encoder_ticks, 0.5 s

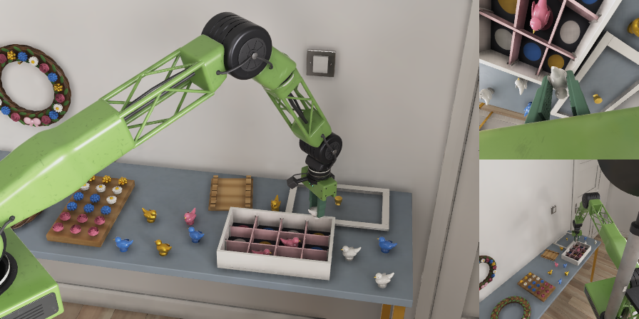R joints 2 69 80 -1 31 8, 999 -36 95, 0 0 -100, 16 99 0, 26. Torso joints 882. Base. Camera -139 -1113 1339, 52 65 -56, 78 -63 -2
2072,2833,2956,2042,2402,2136,26,882,0,0,2048

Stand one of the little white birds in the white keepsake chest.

2044,2811,3038,2045,2342,2586,20,881,0,0,2048
